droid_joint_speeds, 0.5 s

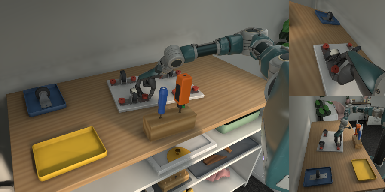R joints 78 80 -90 111 60 -49 50, 524 -329 40, 1 10 -100, 99 -10 0, 26, tips 17 27 124, 25 68 125, 6 69 125, -10 40 62, -21 40 56. Torso joints 609. Base. Camera 232 443 557, 30 -79 -54, -93 -37 3

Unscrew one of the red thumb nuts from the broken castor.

[-0.05, -0.12, 0.06, 0.13, -0.43, -0.52, 0.96, 0.68, -0.002, -0.006, 0.000, -0.002, 0.001, 0.000, 0.000, 0.000, 0.000, 0.000, 0.000, 0.003, -0.001, -0.001, 0.003, 0.000, 0.000, 0.000, 0.000]
